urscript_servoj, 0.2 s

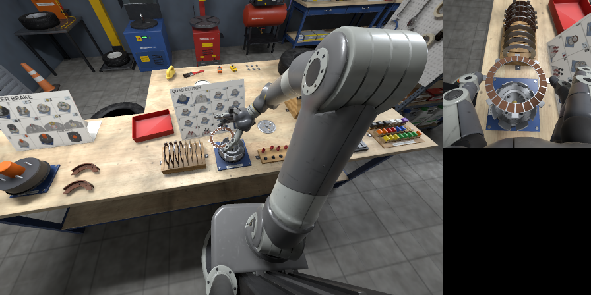R joints 14 17 7 119 23 77 -63, 484 126 176, -9 68 -73, 99 13 0, 134, tips 0 -81 176, 30 115 165, 0 76 178, -30 111 168. Torso joints 746. Camera 13 154 745, 58 -2 -82, -4 -100 0
servoj([0.2463, 0.2924, 0.1218, 2.0768, 0.3954, 1.3449, -1.1014])
rq_move(30)
set_thumb([0.000, -0.081, 0.176])
set_index([0.030, 0.115, 0.165])
set_middle([0.000, 0.076, 0.178])
set_ring([-0.030, 0.111, 0.168])
set_torso([0.746])

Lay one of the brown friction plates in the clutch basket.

servoj([0.3697, 0.4259, 0.1106, 2.0362, 0.3896, 1.4750, -1.3165])
rq_move(55)
set_thumb([0.000, -0.078, 0.177])
set_index([0.030, 0.117, 0.163])
set_middle([0.000, 0.070, 0.179])
